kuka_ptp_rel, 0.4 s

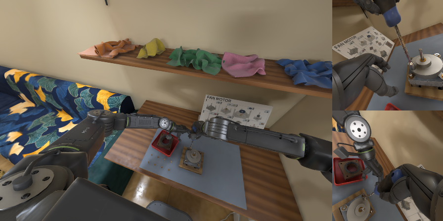R joints 81 33 -99 116 43 -63 70, 473 -12 261, -3 2 -100, 90 44 -2, 19, tips 12 21 104, 20 55 106, 4 50 104, -8 36 47, -18 35 43. L joints 60 35 -95 81 109 -19 -32, 517 37 127, -8 -32 -94, -58 78 -22, 49, tips 13 -8 104, 20 -70 106, 5 -70 105, -8 -34 55, -18 -33 50. Torso joints 841. Base. Camera 131 27 753, 66 23 -71, 33 -94 0

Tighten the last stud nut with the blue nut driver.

R: PTP_REL {A1 -0.93, A2 0.26, A3 -0.32, A4 0.16, A5 -1.24, A6 0.24, A7 0.34}
R: GRIP(3.1)
L: GRIP(49.6)
